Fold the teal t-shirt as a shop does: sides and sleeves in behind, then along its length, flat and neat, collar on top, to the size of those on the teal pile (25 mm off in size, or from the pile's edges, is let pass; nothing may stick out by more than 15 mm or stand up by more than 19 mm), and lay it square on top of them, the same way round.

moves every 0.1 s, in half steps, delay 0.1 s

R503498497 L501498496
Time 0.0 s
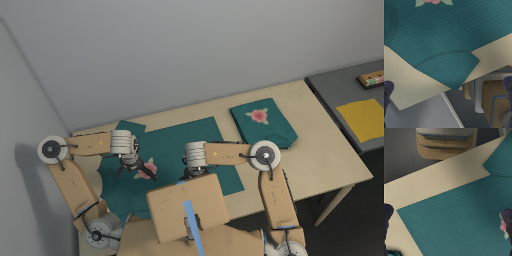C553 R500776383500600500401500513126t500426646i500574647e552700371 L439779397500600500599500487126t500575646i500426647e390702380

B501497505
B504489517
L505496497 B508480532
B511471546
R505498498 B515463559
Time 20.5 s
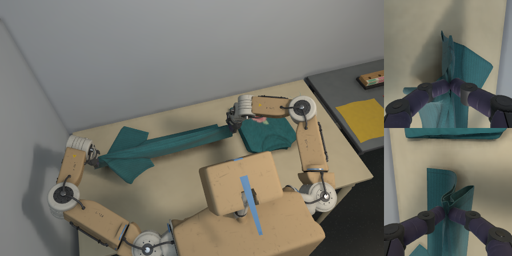C553 R540789470488591540525542413002t500489644i500507643e595707421 L389789427488591541475458587000t500510644i500495643e400718344

R505496497
hold
hold
hold
hold
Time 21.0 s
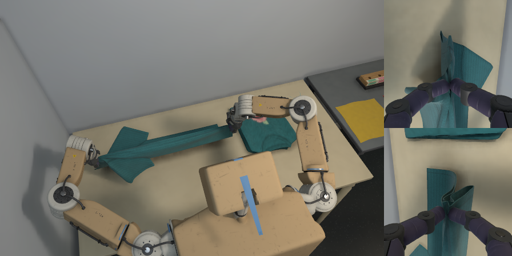C553 R540789470488591540525542413002t500489644i500507643e595707421 L389789427488591540475458587000t500510644i500495643e400718344

hold
hold
hold
R502506499 L502506499
R502516499 L502514499
R502522501e491512504 L502520499
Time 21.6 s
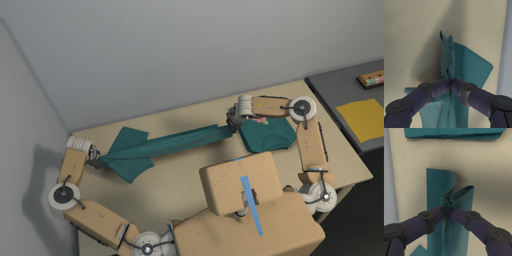C553 R540791470488591540525542413002t500489644i500507643e595709421 L389791427488591540475458587000t500510644i500495643e400719344

R502522501e491512504 L502522499
R502524499e492516506 L502524499
R503526497 L502524499
R505528495 L504526495
R505524489 L505522489
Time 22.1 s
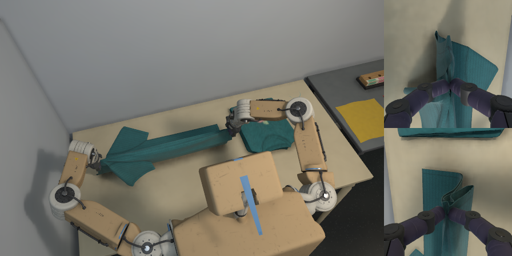C553 R540798471488591540525542413002t500489644i500507643e594712423 L389798427488591540475458587000t500510644i500495643e400723345

R509520477498500499500 L509518476498500499500
R512514464496500499500 L512512464
R514508458 L514506458496500499500
R514502458496500499500 L514500458
R516500459 L515500456496500499500
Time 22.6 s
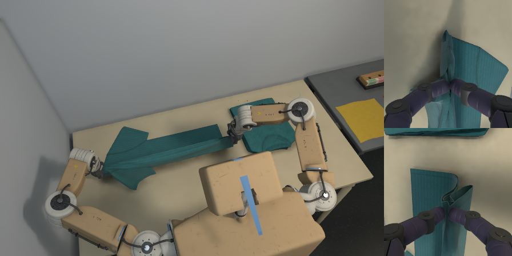C553 R542802462489592538526540412002t500489644i500507643e596713423 L392802418489592538475460588000t500510644i500495643e397725338

R515500456496500501500 L515500456496500499500
R514502458496500499500 L514500458496500499500
R515504463496500499500 L513502462496500499500
R512508464 L512506464496500499500
R512510466496500499500 L511510468
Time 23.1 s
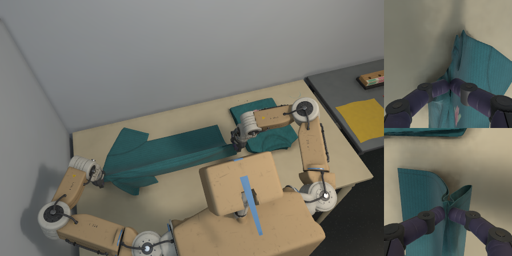C553 R545804451489593536526537411002t500489644i500507643e600712423 L395804408490593536474463589000t500510644i500494643e394726331

R511514470e496502501 L511512470498500499500
R510516472498500499500 L508514471496500499500
R509514476498500499500 L509514476
R510514478 L509514477
R509512482498500499500 L507512481498500499500
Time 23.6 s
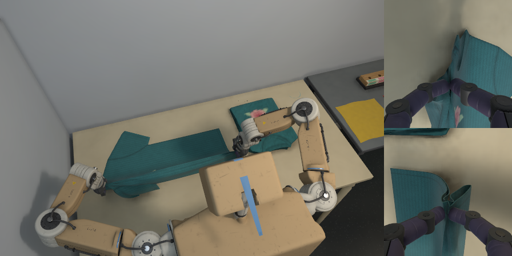C553 R547809445490594534526535410002t500489644i500507643e599714423 L397808401490594534474465590000t500510644i500494643e393729326

R506510485 L506508485
R505504491498500499500 L505502491
hold
hold
hold
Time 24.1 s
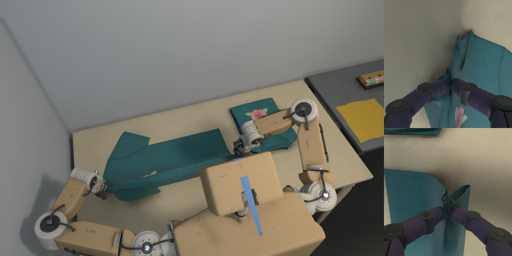C553 R548810443491594533526534410002t500489644i500507643e599714424 L398810399490594533474466590000t500510644i500494643e393729325

hold
hold
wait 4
R504506493 L504504493
R506514487 L506514487
R507520483 L507520481
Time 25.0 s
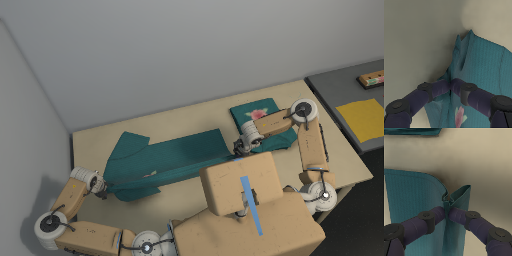C553 R548811442491594533526534410002t500489644i500507643e599716424 L398811398490594533474466590000t500510644i500494643e393730325

R507524481 L507522481
R509528477 L508526479e498508491
R509530476 L509530476e499504489
R510534472 L510532472e498508491
R511536470 L511534470e498514485
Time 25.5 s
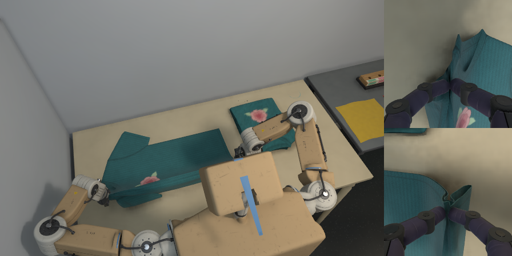C553 R550819437491594533526534410002t500489644i500507643e597721425 L399819393490594533474466590000t500510644i500494643e392732321

R511540468 L509538467e499518483
R510542465 L510540465e499518483
R513538462 L513536462e498522477
R514530458502500501500 L514530458502500501500e502522471
R516526452 L516526451
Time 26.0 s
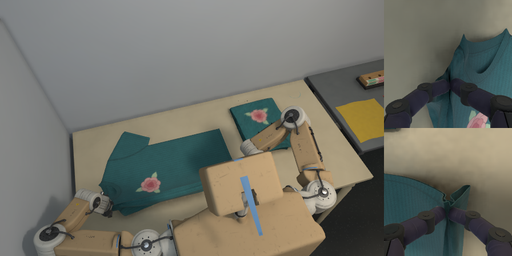C553 R552831428491594533526534410002t500489644i500507643e593730426 L402830384490594533474466590000t500510644i500494643e392738315

R517522449502500501500 L517520449504500501500
R517524449504500501500 L517522449
R516526452 L516524452
R515528456502500501500 L513526456502500501500
R514528458 L512526460
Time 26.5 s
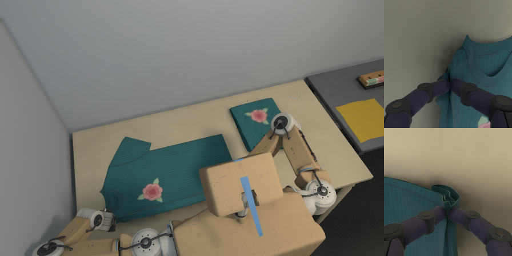C553 R556838415490593535526536411002t500489644i500507643e585739425 L406838371490593535474464590000t500510644i500494643e392741304

R512524460 L513524462502500501500
R513522462502500501500 L513520462
R511518468 L512516466
R510514472 L511512470
R510512474 L507510475
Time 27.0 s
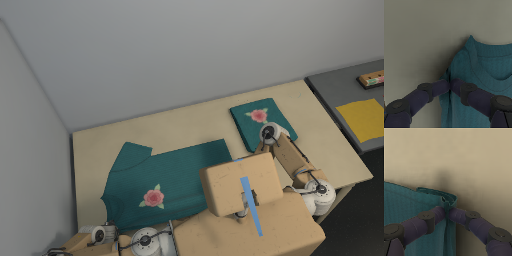C553 R559844405490593536526537411002t500489644i500507643e575749422 L408844362489593535474463589000t500510644i500494643e394742299

R509508477 L506508479
R506504487 L506502487
L504498495502500501500
hold
hold
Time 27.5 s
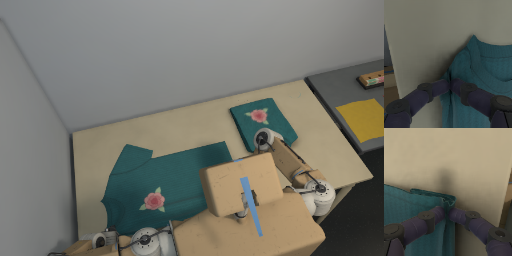C553 R560846402490593536526537411002t500489644i500507643e572751420 L409846358489593536474462589000t500510644i500494643e394742297

hold
hold
R504496495498500499500t500521489i500472483 L503496497496500499500t500478488i500529482
R504496493494500498500t500519490i500474485 L504496493494500498500t500490495i500513494
R504496493492500498500t500514494i500481491 L504494493494500498500t500503501i500495502
R504496493492500500500t500500499i500499499 L504494493494500498500t500509502i500487503
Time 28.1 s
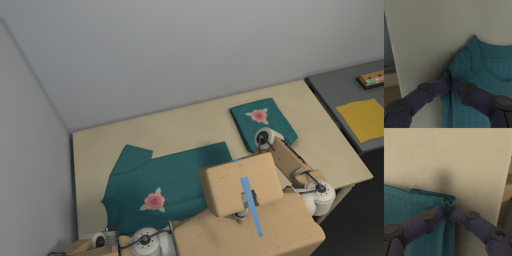C553 R560846401491594534526535410002t500489644i500508644e575750421 L410846357490594534474465590000t500511645i500494644e394741298

R502496492494500500500t500491502i500511503 L502496492494500498500t500513502i500482503
R505496491494500498500t500491502i500513503 L504496495492500498500t500508501i500488502
R505496491494500498500t500485501i500519502 L504496495492500498500t500508500i500490501
R502494492492500498500t500494500i500509501 L504494495492500498500i500495500
R504484495490500497500t500493500i500508500 L504484495492500498500t500506500i500494500
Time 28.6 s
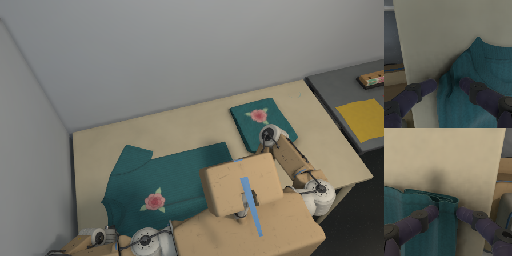C553 R560846399492596528526529408031t500476646i500523647e579748423 L410846356492596528473471592030t500524646i500477647e393741299

R504472495490500497500t500495500i500505500 L505472497490500497500t500505500i500495500
R503468497490500499500t500495500i500505500 L505466497488500497500t500505500i500495500
R502468499488500497500t500496500i500504500 L502466501488500499500i500496500
R498472514490500497500 L496470513490500499500t500502500
R491474531492500498500t500498500i500502500 L492472529492500498500t500502500i500498500
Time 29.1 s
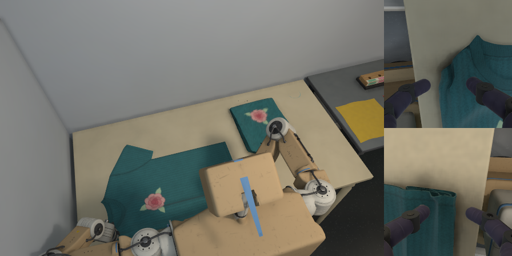C553 R561839399495598519527519406044t500469646i500530647e586739426 L410839355495598519473480594044t500531646i500470647e393740302

R490472543492500498500 L490472541492500498500
R488470549492500498500i500502500 L488470549492500498500i500498500
R488470549494500500500t500499500 L488468549492500500500t500501500
R487468546494500500500t500499500 L488468549492500500500t500501500i500498500
R489470545494500498500t500499500 L489470545492500498500t500501500
